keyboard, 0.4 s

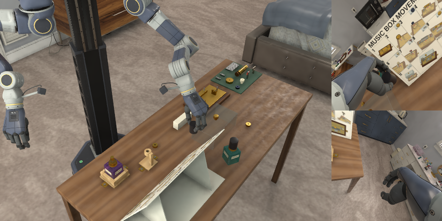R -527 898 848, 0 100 0, 14 0 -99, 20, tips 15 29 124, 24 64 125, 6 64 125, -10 41 66, -22 39 60. L 115 897 940, 1 100 0, -63 1 78, 27, tips 15 -25 124, 24 -67 125, 5 -67 125, -10 -43 56, -22 -42 50. Base. Camera 1091, 0 66 75, 100 0 0

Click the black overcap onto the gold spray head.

R> x1 L> a90 r3 s30 e6 x15
